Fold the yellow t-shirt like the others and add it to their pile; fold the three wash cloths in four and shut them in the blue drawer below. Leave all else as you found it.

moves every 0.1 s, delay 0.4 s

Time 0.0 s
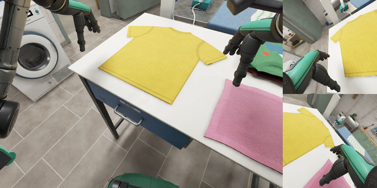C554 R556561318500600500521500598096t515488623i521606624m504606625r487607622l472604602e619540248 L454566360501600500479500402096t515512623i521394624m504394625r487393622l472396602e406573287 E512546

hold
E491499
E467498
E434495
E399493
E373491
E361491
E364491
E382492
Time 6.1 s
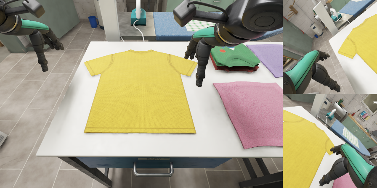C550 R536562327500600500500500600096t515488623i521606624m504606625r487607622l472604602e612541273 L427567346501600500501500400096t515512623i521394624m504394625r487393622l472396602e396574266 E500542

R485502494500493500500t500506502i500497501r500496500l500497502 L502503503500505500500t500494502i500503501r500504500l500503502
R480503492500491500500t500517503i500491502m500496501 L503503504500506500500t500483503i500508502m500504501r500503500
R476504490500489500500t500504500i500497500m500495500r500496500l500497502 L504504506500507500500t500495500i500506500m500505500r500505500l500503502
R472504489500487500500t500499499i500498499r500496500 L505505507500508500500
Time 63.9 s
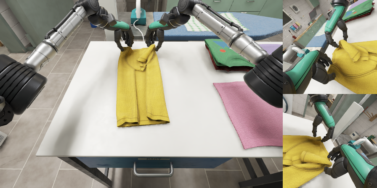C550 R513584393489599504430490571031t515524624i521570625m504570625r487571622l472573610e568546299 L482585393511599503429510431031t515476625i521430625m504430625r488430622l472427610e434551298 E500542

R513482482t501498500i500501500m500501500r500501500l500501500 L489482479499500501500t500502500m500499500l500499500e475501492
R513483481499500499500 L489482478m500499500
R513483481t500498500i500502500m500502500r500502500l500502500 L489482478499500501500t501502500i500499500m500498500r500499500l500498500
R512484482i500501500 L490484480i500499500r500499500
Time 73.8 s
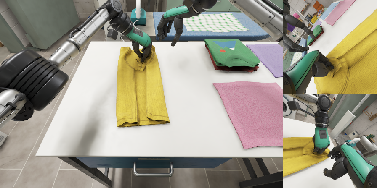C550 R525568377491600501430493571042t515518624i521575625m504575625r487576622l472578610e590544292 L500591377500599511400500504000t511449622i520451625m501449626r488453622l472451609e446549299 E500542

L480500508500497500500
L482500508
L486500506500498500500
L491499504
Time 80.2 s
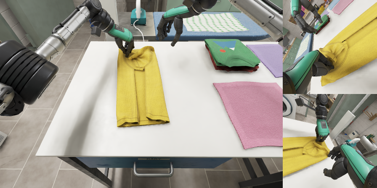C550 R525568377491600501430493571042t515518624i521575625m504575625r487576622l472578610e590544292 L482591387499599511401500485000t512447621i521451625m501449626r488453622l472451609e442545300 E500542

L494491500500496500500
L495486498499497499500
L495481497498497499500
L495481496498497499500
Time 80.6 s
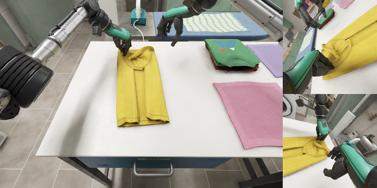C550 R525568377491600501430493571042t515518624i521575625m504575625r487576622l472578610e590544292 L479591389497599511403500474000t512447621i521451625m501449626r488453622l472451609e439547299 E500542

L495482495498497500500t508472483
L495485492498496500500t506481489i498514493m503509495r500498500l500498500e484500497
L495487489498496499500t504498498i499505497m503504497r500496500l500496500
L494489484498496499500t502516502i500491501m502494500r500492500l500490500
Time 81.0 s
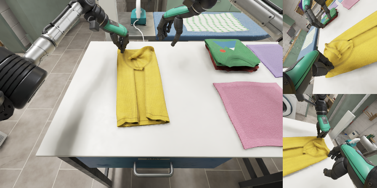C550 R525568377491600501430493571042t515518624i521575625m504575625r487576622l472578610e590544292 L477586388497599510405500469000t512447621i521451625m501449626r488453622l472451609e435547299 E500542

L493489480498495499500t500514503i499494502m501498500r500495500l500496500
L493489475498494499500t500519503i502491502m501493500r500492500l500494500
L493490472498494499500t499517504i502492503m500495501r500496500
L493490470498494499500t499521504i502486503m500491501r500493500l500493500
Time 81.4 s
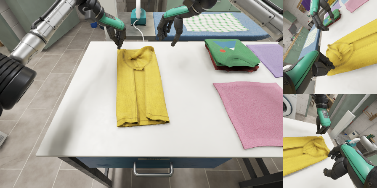C550 R525568377491600501430493571042t515518624i521575625m504575625r487576622l472578610e590544292 L475579385497600507407500464000t514446620i523453624m502450625r488451622l472449609e429548298 E500542

L493490469498494500500t499518504i502490503m500493502r500498500l500497500
L494491468498494500500t500510501i500493500m500494500r500495500l500495500
L494491468498495499500t501504501i499497500r500497500
L494492470498495499500t501504501i499496499m500496500r500496500l501496500
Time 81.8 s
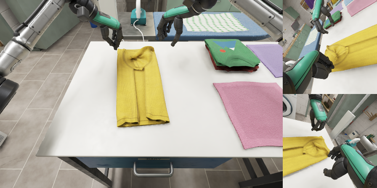C550 R525568377491600501430493571042t515518624i521575625m504575625r487576622l472578610e590544292 L472575375498600505410500457000t514450618i523450624m504447623r488443622l472441609e418553293 E500542

L495493472498496499500i498497500r500497500e480501486
L496494476498496499500t501502500i498497499m501497500r500497500l500497500
L497496480498497499500t501503500i499497499m501497500r500497500l500497500
L498497486m500497500r500497500l500497500
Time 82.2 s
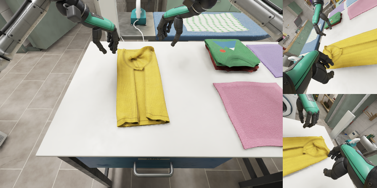C550 R525568377491600501430493571042t515518624i521575625m504575625r487576622l472578610e590544292 L469572362499600503414500449017t513470623i524437627m503438625r488438622l472435609e407557286 E500542

L498498491499499500500t501501501i499499499
L499498496i499500500m500499500
hold
hold
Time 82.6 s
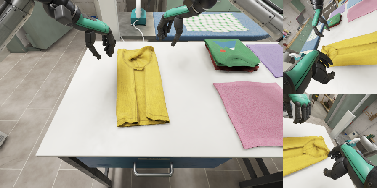C550 R525568377491600501430493571042t515518624i521575625m504575625r487576622l472578610e590544292 L468569352500600501417500444024t514473623i522434626m504434625r488434622l472432609e400558281 E500542

hold
R497501499500500499500 L500500498t500501500i500499500m500499500r500499500l500499500
R492503498499500498500 L500500495t500502500i500498500m500498500r500498500l500498500
R485506497498500496500 L500500492i500498500
R481509497497500495500 L499500489500501500500t500503500i500498500m500498500r500498500l500498500
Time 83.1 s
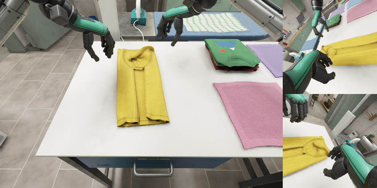C550 R525568377491600501430493571042t515518624i521575625m504575625r487576622l472578610e590544292 L467569350500600500417500444026t515474624i521433625m504432625r488432622l473430609e399558280 E500542

R476511497496500493500 L499501486500502500500i500498500l500498500
R474513496496500493500 L500501483500502500500t500502500i500498500m500498500r500498500l500498500
R473514496496500493500 L500500481500502500500
R475515496496500494500 L500500480500502500500t500502500i500498500m500498500r500498500l500498500
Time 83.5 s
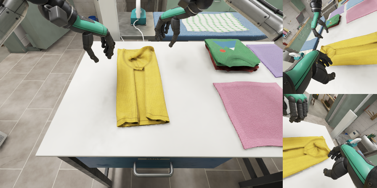C550 R522569376494600500430496572042t515518624i521575625m504575625r487576622l472578610e588543293 L467569348500600500417500444029t515475624i521431625m504431625r488430622l473429609e398558279 E500542

R478514497497500494500 L500501480500502500500
R482515497498500495500 L500501480499503500500t500502500i500498500m500498500r500498500l500498500
R487516498498500497500 L500501481
R490517499498500499500 L500500482500502500500t500502500i500498500m500498500r500498500l500498500
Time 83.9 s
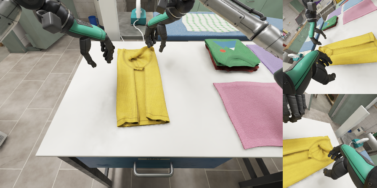C550 R512575374503600494430507571042t515518624i521575625m504575625r487576622l472578610e579542297 L467569341500600500416500446034t515477624i521429625m504429625r488428622l473426609e395559275 E500542

R493518499499500499500 L500501485500502500500
R493518499499500499500 L501500487t500503500i500498500m500498500r500498500l500498500
R494515499499500499500 L500500490
R493510500 L500500494500501500500
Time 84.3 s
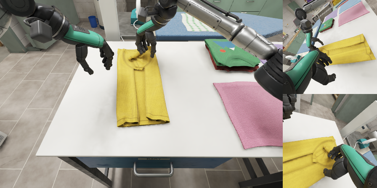C550 R505581373510599490431515571042t515518624i521575625m504576625r487576622l472578610e571543299 L467570333500600500414500449038t515479624i521427626m504426625r487426622l473424609e391559271 E500542

R493505501 L500500497
R493502503
R492500506
R491499509i500501500
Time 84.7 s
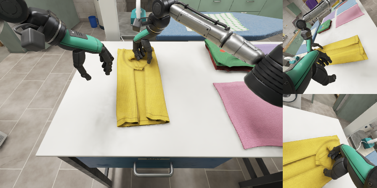C550 R502588373512599488431517571042t515518624i521575625m504576625r487576622l472578610e567546299 L467570328500600500413500450043t514482624i521425626m504424625r487424622l472422609e389559268 E500542

R491499511
R491500512
R491500514
R491499514
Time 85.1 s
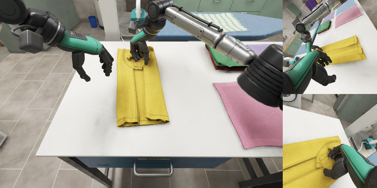C550 R499590374512598487431517571042t515518624i521575625m504575625r487576622l472578610e563546300 L467570327500600500413500451043t514482624i521424626m504424625r487424622l472422609e388559268 E500542

R492499514
R492499514
R494499512i500502500
R496500507e458483491
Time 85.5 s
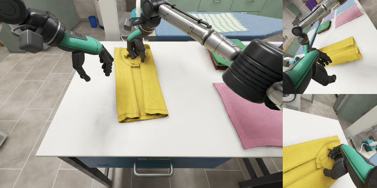C550 R494590380512598487431517570042t515518624i521575625m504575625r487576622l472578610e551543301 L467570327500600500413500451043t514482624i521424626m504424625r487424622l472422609e388559268 E500542

Re472489493
hold
hold
Ri499500500
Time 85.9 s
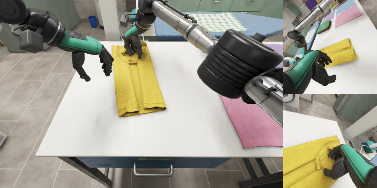C550 R491590385512598487431517570043t515518624i521576625m504575625r487576622l472578610e534537298 L467570327500600500413500451043t514482624i521424626m504424625r487424622l472422609e389559268 E500542

hold
hold
hold
hold
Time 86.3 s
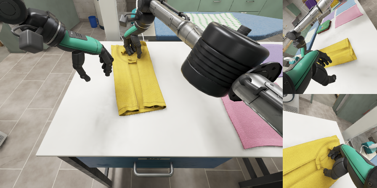C550 R491590385512599487431517570043t515518624i521576625m504575625r487576622l472578610e532535297 L467570327500600500413500451043t514482624i521424626m504424625r487424622l472422609e389559268 E500542

Ri501500500
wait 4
R501495500e516504504
R502491498501500500500e533507509
R504487495501500501500e541508509
R505483494502500502500e537505506
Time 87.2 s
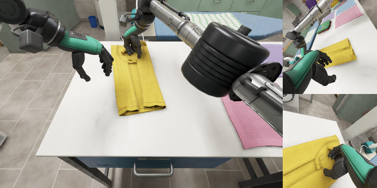C550 R491590385512598487431517570042t515518624i521576625m504575625r487576622l472578610e532536297 L467570327500600500413500451043t514482624i521424626m504424625r487424622l472422609e388559268 E500542

R506481493502500502500
R506482492502500502500
R507486489502499502500
R510489485501499503500
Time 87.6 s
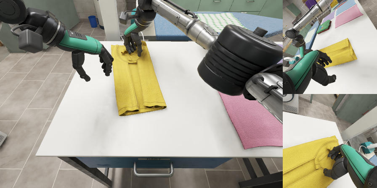C550 R492586385512599489431516571042t515518624i521576625m504575625r487576622l472578610e542538300 L467570327500600500413500451043t514482624i521424626m504424625r487424622l472422609e388559267 E500542

R514491479501500503500
R516492473501500503500
R517492468501499503500 L502500499500499500500
R518493464500499503500 L503502498500497500500
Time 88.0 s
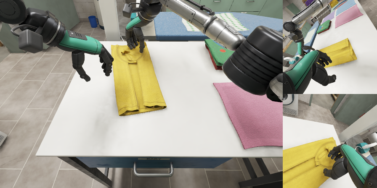C550 R495579381509599493430511571042t515518624i521576625m504575625r487576622l472578610e559539301 L467570327500600500413500451043t514482624i521424626m504424625r487424622l472422609e389559268 E500542

R517494463500499502500 L505504497500495500500
R516495463500499502500e537502484 L508505495499493500500l500499500
R513496465500499502500 L510507494499491500500
R511498467499500502500 L512509493499489499500
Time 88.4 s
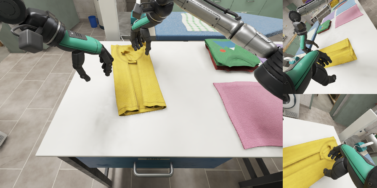C550 R500576371505600495430507571042t515518624i521576625m504575625r487576622l472578610e573542298 L467570327500600500413500451043t514482624i521424626m504424625r487424622l472422609e388559268 E500542

R508501469499500502500 L514510493499487499500
R506503470m500501500r500501500l500501500 L515510493500487499500
R504506469500500501500 L516510492500486499500
R504507468500500501500 L516511491499486499500
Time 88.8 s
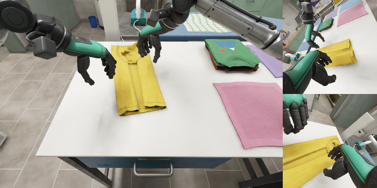C550 R507574357502600496429504570042t515518624i521576625m504575625r487576622l472578610e589544292 L470572326500600499418500442043t514482624i521424626m504424625r487424622l472421609e389560267 E500542

R504510468 L515511491499486499500
R504511469500500501500 L515511492499486500500i500499500r500499500
R503512470 L514510493500487500500
R503511472499499501500t500499500i500501500e515501486 L514509493500488499500
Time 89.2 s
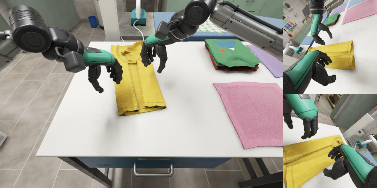C550 R510576342499600496429502571043t515518624i521576625m504576625r487577622l472579610e600547284 L477577322502600498432501426043t514482624i521424626m504424625r487424622l472421609e391564268 E500542

R502511476499499501500 L511508494499490499500
R502509480500500501500 L509506495499492500500
R501507485 L506504496500494500500
R501505491 L504503497500496500500
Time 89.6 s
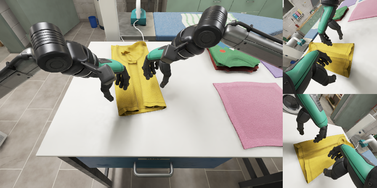C550 R511580331498600497429501571043t515518624i521576625m504576625r487577622l472579610e605549280 L482581319503600498446500416044t514483624i521424626m504424625r487423622l472421609e394566270 E500542

R500502496
R500500499 L501500500
hold
hold
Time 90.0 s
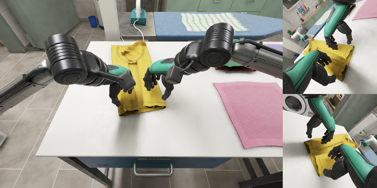C550 R512584322497600497429500570044t515517624i521576625m504576625r487577622l472579610e609549275 L486584317505600498457500410044t514483624i521423626m504424625r487423622l472421609e398569272 E500542

R500502500 L500501500
R500504500 L500504500
R499507500 L501507500
R498509500 L501510499
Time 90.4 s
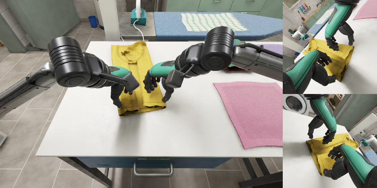C550 R512584321497600496429500570044t515517624i521577625m504576625r487577622l472579610e609549275 L487584317505600498458500409044t514483624i521423626m504424625r487423622l472421609e399570272 E500542

R498511500 L502512499
R498512500 L502512500
R498511501 L502511500
R498510500 L501510500
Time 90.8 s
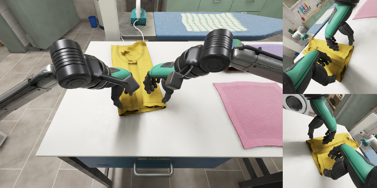C550 R512586322497600497429500570044t515517624i521577625m504576625r487577622l472579610e609550275 L487586317505600498458500409044t514483624i521423626m504424625r487423622l472421609e399570272 E500542

R499508500 L501508500
R499506500 L501505500
Lm500499500
L500503500t501501500
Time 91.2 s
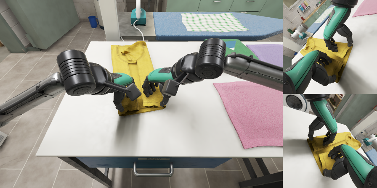C550 R511591322497600496429500570044t515517624i521577625m504576625r487577622l472579610e608552274 L488591317505600498458500409044t514483624i521423626m504424625r487423622l472421609e398572270 E500542

Rm501502501
Rt501504500i500499500m500501501r500496500l500496500 Lt501496500i500502500m500500501r500505500l500505500
Rt501515498i500493499m500498500r500495500l500495500 Lt501487498i500507499m500502500r500506500l500506500
Rt502524494i499488498m500495499 Lt502479496i500511498m500505499
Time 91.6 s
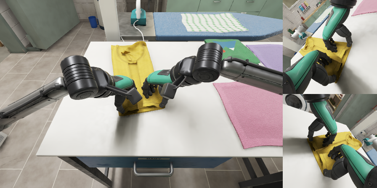C550 R511592322497600497429500570044t515517624i521576625m504576624r487577622l472579610e608553275 L488593317505600498458500409044t514482624i521424625m504424625r487423622l472421609e398573270 E500542

Rt502524494i499488498m500494499r500496500l500497500 Lt501480495i500512498m500506499r500504500l500503500
Rt502519494i500488498m500492500r500495500l500496500 Lt501483495i500511498m500507499r500504500l500504500
Rt500506499i500493499r500495500l500495500 Lt500493499i500507499m500505500r500505500l500505500
R501502498i500495499m500495500r500494500l500494500 Li500505499m500505500r500505500l500505500
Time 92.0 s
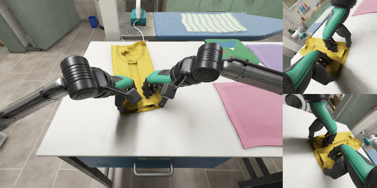C550 R511592322497600497429500570033t515525624i521572625m504575624r487573622l472575610e608553275 L488593317505600498458501409033t516475623i521427625m504426624r487428622l472426609e398573270 E500542

Rt499497502i500498500m500497501r500494500l500494500 L500501498t500502502i500503500r500505500l500505500
R502503499i500498500m500497501 L499501498t500501501m500504500r500505500l500504500
Rt499497502r500497500l500497500 Lt500502501m500503501r500504500l500504500
R502503499t499496502i500500501r500497500l500497500 Lt499503502i500501501m500502501r500503500
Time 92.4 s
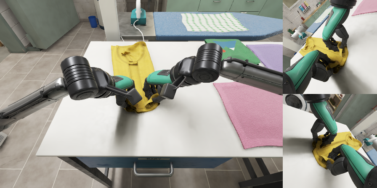C550 R511593322497600497429500570005t517544619i521562623m504567623r487567622l472569610e608553275 L488593317505600498458500409008t517458619i521438623m504432623r487433622l472431609e398573270 E500542

Ri500500501 Lt499502501i500501500r500503500l500502500
R502503499t500505499i500496500m500496500r500498500 Lt500497499i500504499m500503499l500502500
Rt501509497i500494498m500495500r500498500l501499500 L499502499t500493498i500505499m500504499r500503500l500502500
R502503499t502518492i500489496m500492498r500498500l501498500 Lt501486495i499509498m500506499
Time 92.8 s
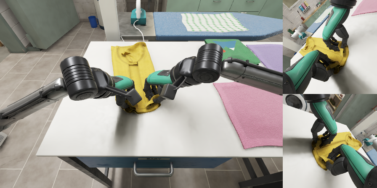C550 R511592322497600497429499570007t516541621i521560623m504565624r487562622l472564610e608553274 L488593317505600498458500409007t517460621i521439624m504436624r487438622l472437609e398573270 E500542

Rt502516493r500498500 Lt501485494i499509497m500506499
Rt502518492i499488496m500494499r500498500l500498500 L500502499t502482491i499513495m500507498r500502500l500502500
Rt503524487i499484494m501492498 Lt503476487i499517493m500508497r500502500l500503500
Rt503525486i499483493r500498500l500498500 Lt503475486i499518493m501508497
Rt503526486i499482493m501491497r500497500l500498500 Lt504474486m501508497r500502500
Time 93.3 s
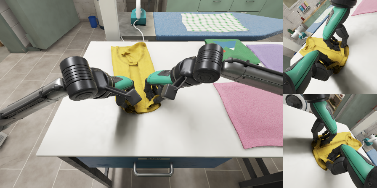C550 R511593322497600497429499570002t516543621i521558624m504561624r487559622l473561610e609553274 L488593317505600498458500409003t516458621i521441624m504439624r487441622l472439609e398573269 E500542

Rm500491497 Li500519492l501501500
Rt503527485i498481492l500498500 Lt504473485i500520492m500508497r500502500
Ri498480492m500491497r500498500 Lm500509497r500502499l500502500
hold
